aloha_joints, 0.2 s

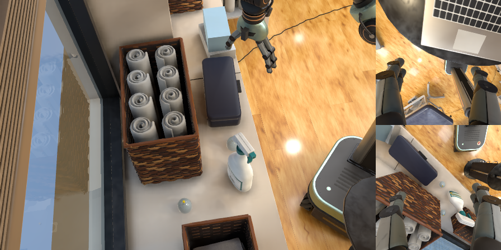R joints 2 133 91 -47 92 90, 409 -492 361, 0 0 -100, 0 100 0, 126, tips 0 -75 146, 12 74 147, -12 74 147. L joints -2 147 113 -36 69 -77, 411 361 288, 0 0 -100, 0 -100 0, 126, tips 0 75 145, 12 -74 147, -12 -74 147. Torso joints 687. Camera 1088 -120 1207, -38 -37 -84, -61 79 -8
[-0.036, 2.558, 1.971, -0.631, 1.203, -1.339, 1.00, 0.000, 0.075, 0.145, 0.012, -0.074, 0.147, -0.012, -0.074, 0.147, 0.038, 2.321, 1.582, -0.821, 1.600, 1.579, 1.00, 0.000, -0.075, 0.146, 0.012, 0.074, 0.147, -0.012, 0.074, 0.147, 0.687]

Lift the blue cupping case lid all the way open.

[-0.038, 2.561, 1.968, -0.628, 1.204, -1.341, 1.00, 0.000, 0.075, 0.145, 0.012, -0.074, 0.147, -0.012, -0.074, 0.147, 0.034, 2.323, 1.580, -0.818, 1.599, 1.577, 1.00, 0.000, -0.075, 0.146, 0.012, 0.074, 0.147, -0.012, 0.074, 0.147, 0.687]
